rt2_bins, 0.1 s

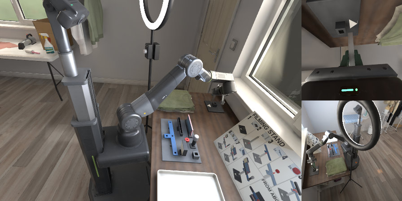R 767 245 123, 17 70 -69, -97 24 1, 15. Base. Camera 32 -608 743, 19 79 -59, 98 -19 6

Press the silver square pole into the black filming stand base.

0 131 126 128 128 128 128 255 128 128 128
